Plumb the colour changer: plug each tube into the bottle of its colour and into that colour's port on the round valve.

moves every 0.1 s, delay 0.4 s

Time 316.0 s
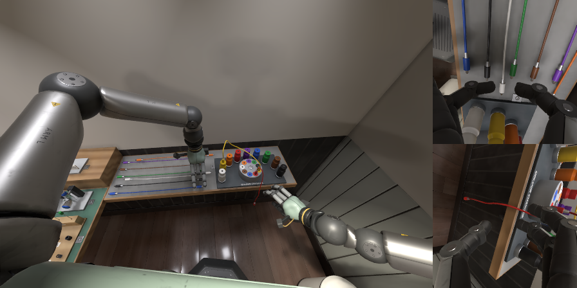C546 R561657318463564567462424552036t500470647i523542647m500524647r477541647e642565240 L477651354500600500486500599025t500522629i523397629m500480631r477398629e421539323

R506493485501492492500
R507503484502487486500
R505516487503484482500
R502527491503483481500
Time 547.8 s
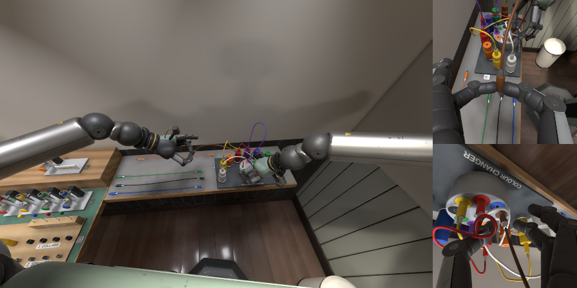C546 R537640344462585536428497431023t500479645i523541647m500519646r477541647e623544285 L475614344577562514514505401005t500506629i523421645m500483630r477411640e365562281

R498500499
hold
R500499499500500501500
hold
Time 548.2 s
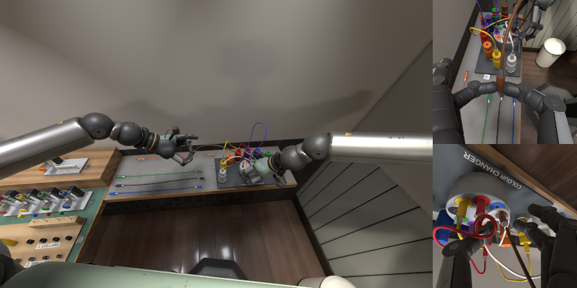C546 R537640344462585536428497431023t500479645i523541647m500519646r477541647e623543285 L475614344577562514514505401005t500506629i523421645m500483630r477411640e365562281

hold
Rt500509500m500494501
Rt500510501
Rt500510500m500493500
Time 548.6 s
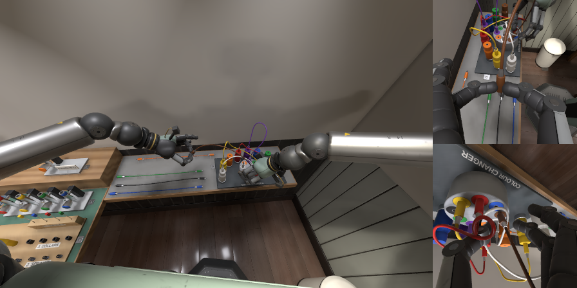C546 R536640344462585536428497431023t500479645i523541647m500519646r477541647e623544286 L475614344577562514514505401005t500506629i523421645m500483630r477411640e365562281

Rm500491498
Rm500492498
Rt500504500m500491498
Rt500507499m500490497
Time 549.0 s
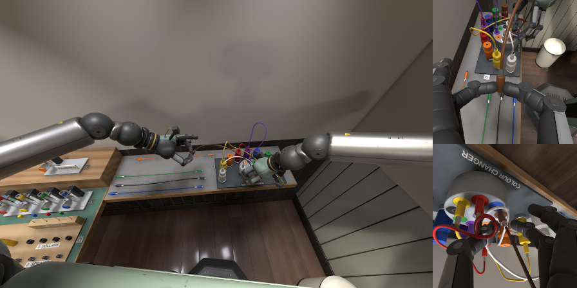C546 R536640344462585536428497431012t500485645i523541647m500515647r477541647e623544285 L475614344577562514514505401005t500506629i523421645m500483630r477411640e365562281

Rt500509498m500490496
Rt500512497m500488495
Rt500512496m500488495
Rt500512495
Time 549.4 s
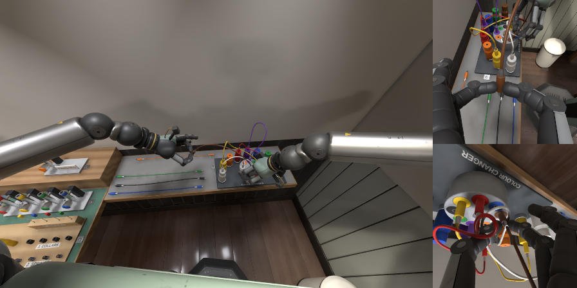C546 R536640344462585536428497431005t500487646i523541647m500511647r477541647e623544285 L475614344577562514514505401005t500506629i523421645m500483630r477411640e365562281

hold
hold
R501499500
R503499502
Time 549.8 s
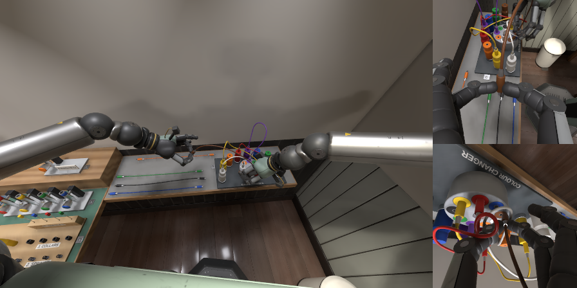C546 R536640344462585536428497430001t500491646i523541647m500510647r477541647e623544285 L475614344577562514514505401005t500506629i523421645m500483630r477411640e365562281

R503499503
R502500502
R501501501
R500500501
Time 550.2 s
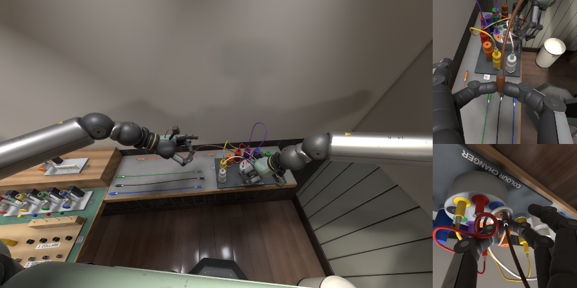C546 R536640344462585536428497430001t500492646i523541647m500510647r477541647e623544285 L475614344577562514514505401005t500506629i523421645m500483630r477411640e365562281

R498499501
R497499502
R497499503
R497499503
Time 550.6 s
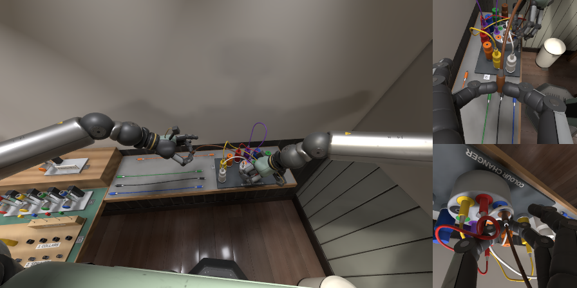C546 R537640345462585536428497430001t500492645i523541647m500510647r477541647e623544285 L475614344577562514514505401005t500506629i523421645m500483630r477411640e365562281

hold
R499500500
hold
hold
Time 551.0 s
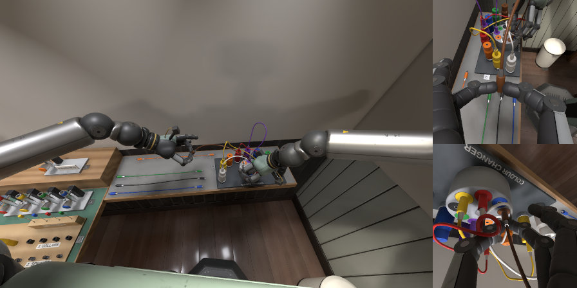C546 R536640346462585536428497431001t500492645i523541647m500511647r477541647e622544287 L475614344577562514514505401005t500506629i523421645m500483630r477411640e365562281

hold
R499501501
R498501503
R497501504
R496501503
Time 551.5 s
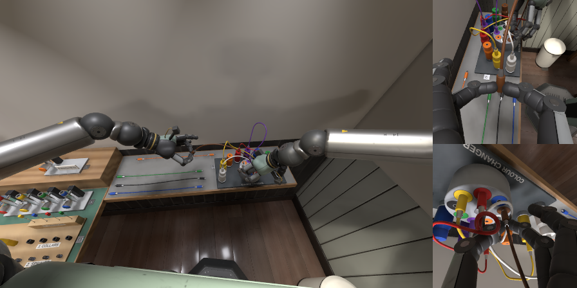C546 R536639347462585536428497431000t500492645i523541647m500511647r477541647e622543287 L475614344577562514514505401005t500506629i523421645m500483630r477411640e365562281

R496501502
R497502502
R498502502
R499503501
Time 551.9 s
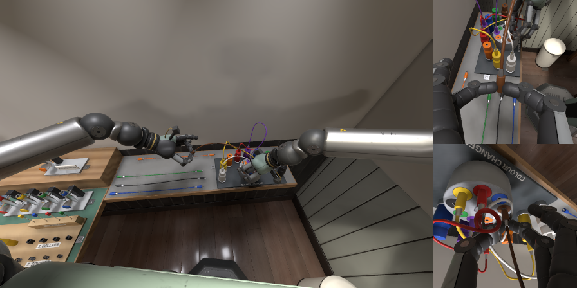C546 R535639348462585536428497431000t500493645i523541647m500511647r477541647e621543288 L475614344577562514514505401005t500506629i523421645m500483630r477411640e365562281

hold
hold
Rt500495500m500491496
Rt500492501m500488495
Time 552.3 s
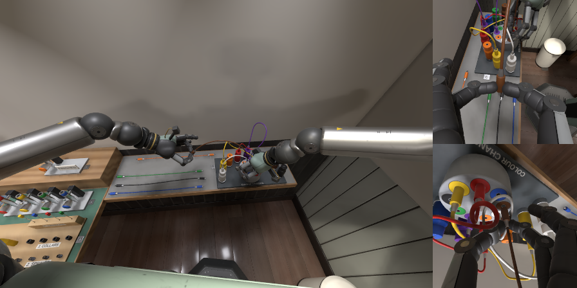C546 R533639349462585536428497430000t500493645i523541647m500511647r477541647e620543289 L475614344577562514514505401005t500506629i523421645m500483630r477411640e365562281

Rt500491501m500488495
R501503500m500488495
R501503500t500499499m500490495
R501503500t500507499m500493497
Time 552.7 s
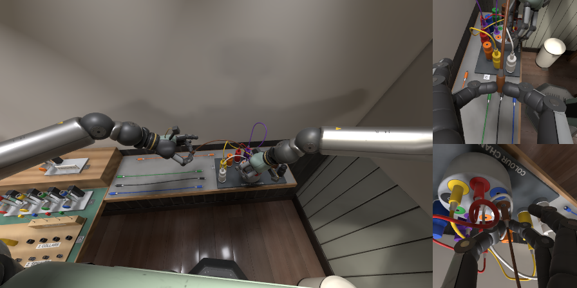C546 R533639350461585536428497430001t500492645i523541647m500511647r477541647e620544290 L475614344577562514514505401005t500506629i523421645m500483630r477411640e365562281

hold
hold
Rm500504502
Rm500507503
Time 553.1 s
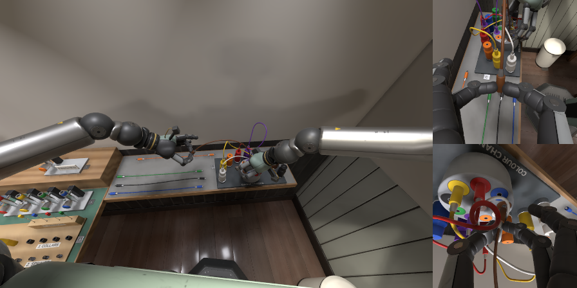C546 R533640350462585536428497431003t500482646i523541647m500503644r477541647e620544290 L475614344577562514514505401005t500506629i523421645m500483630r477411640e365562281

R500503498m500508504
hold
Rm500500501
Rm500496498
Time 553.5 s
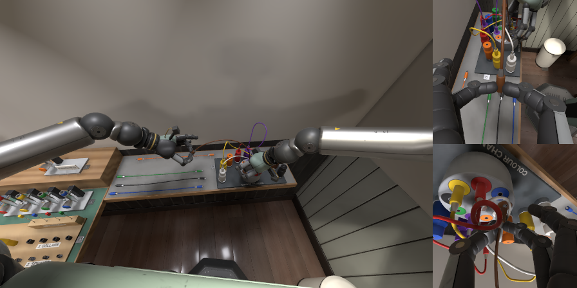C546 R533640350462585536428497431002t500485646i523541647m500504644r477541647e620544290 L475614344577562514514505401005t500506629i523421645m500483630r477411640e365562281

Rm500495498
Rt500501500
hold
hold
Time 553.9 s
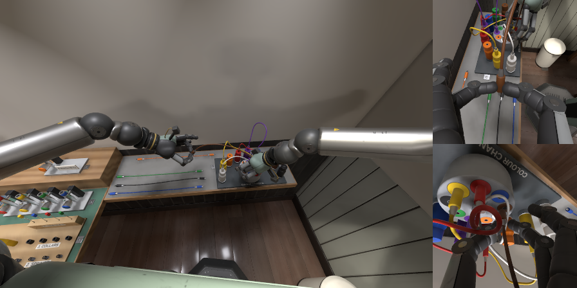C546 R533641350462585536428497431004t500490645i523541647m500512648r477541647e619544290 L475614344577562514514505401005t500506629i523421645m500483630r477411640e365562281

Rm500497498
hold
hold
Rm500497499
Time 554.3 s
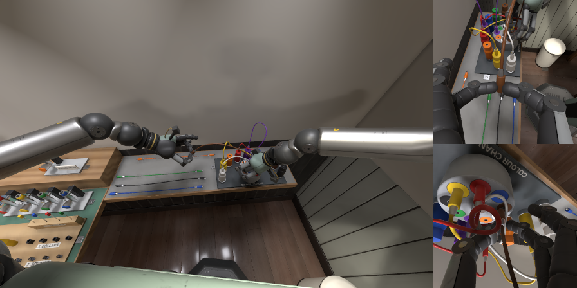C546 R533641350462585536428497431002t500490645i523541647m500509647r477541647e619544290 L475614344577562514514505401005t500506629i523421645m500483630r477411640e365562281

hold
hold
hold
Rt500490499m500506499
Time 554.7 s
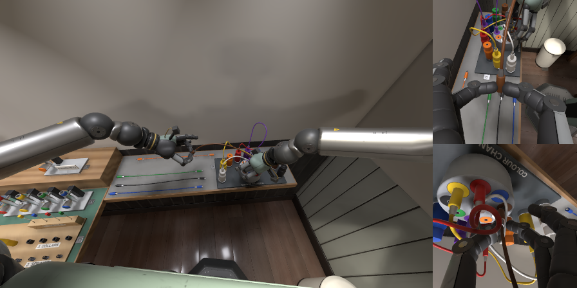C546 R533641350462585536428497431001t500490645i523541647m500509646r477541647e619544290 L475614344577562514514505401005t500506629i523421645m500483630r477411640e365562281

hold
Rt500489500m500506500
Rt500491500m500508501
Rm500509501
hold
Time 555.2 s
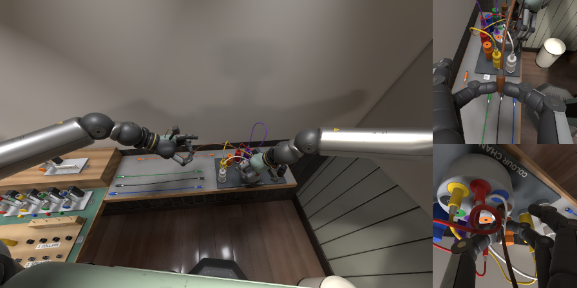C546 R533641350462585536428497431006t500486645i523541647m500511646r477541647e619544290 L475614344577562514514505401005t500506629i523421645m500483630r477411640e365562281

hold
hold
hold
hold
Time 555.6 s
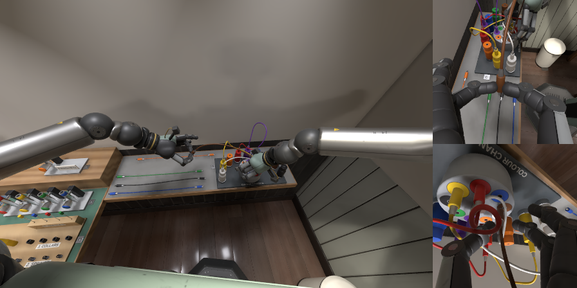C546 R533641350462585536428497431025t500477645i523541647m500520647r477541647e619544290 L475614344577562514514505401005t500506629i523421645m500483630r477411640e365562281

hold
R501499499
hold
hold
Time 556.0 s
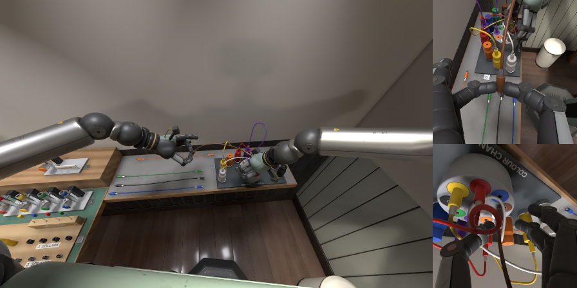C546 R533641350462585536428497431029t500476645i523541647m500523647r477541647e619544290 L475614344577562514514505401005t500506629i523421645m500483630r477411640e365562281

hold
hold
hold
hold
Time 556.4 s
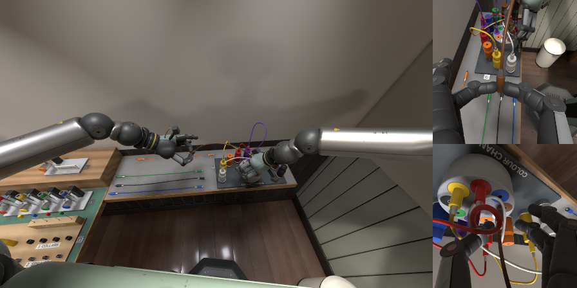C546 R533641350462585536428497431029t500476645i523541647m500523647r477541647e619544290 L475614344577562514514505401005t500506629i523421645m500483630r477411640e365562281

R502490498
R503479496e503487495
R504467495e504479492
R505459495
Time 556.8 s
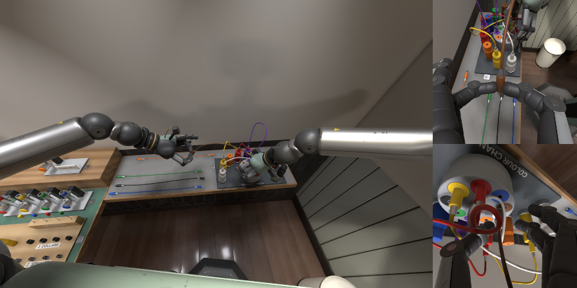C546 R533641350462585536428497431029t500476645i523541647m500523647r477541647e619544290 L475614344577562514514505401005t500506629i523421645m500483630r477411640e365562281

R504454496
R504454496
R504452496
R504452495e502476486 L501499499
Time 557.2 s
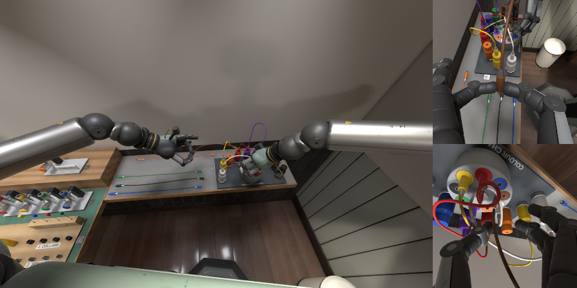C546 R535630348462585536428497431029t500476645i523541647m500523647r477541647e621539287 L475615344577562514514505401005t500506629i523421645m500483630r477411640e365562281

R506456488500500499500 L502496499502502500500
R508461479501500499500 L503491499505504500500
R510474470501500499500 L506484500509507499500
R511486465502499499500 L508478500513510499500
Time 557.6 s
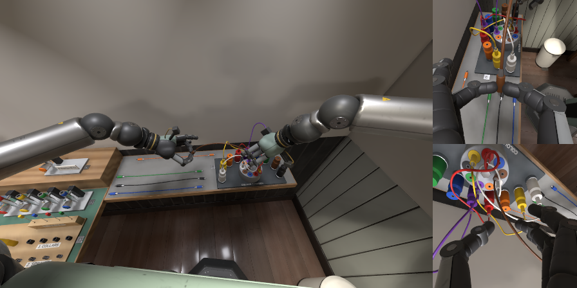C546 R536610347461585536428497431029t500476645i523541647m500523647r477541647e624530281 L475615344577562514514505401005t500506629i523421645m500483630r477411640e365562281

R509493470 L510472501517513499500
R506496479 L512467501520515498500e502491504
R503499490500500499500 L513465501523516498500
L514462501525516497500
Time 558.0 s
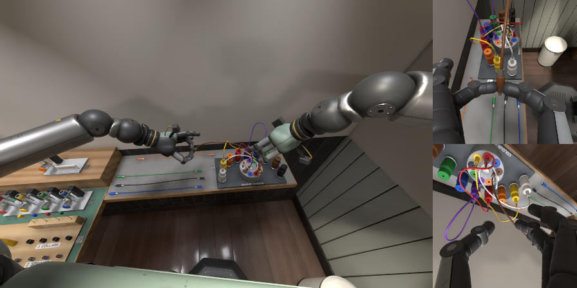C546 R540595337463585537428499431029t500476645i523541647m500523647r477541647e628523271 L477609344579560514506515401005t500506629i523421645m500483630r477411640e365561281

L514461501526517497500
R500499499 L514461501528517497500
L515461501528516497500
L514463500528515497500
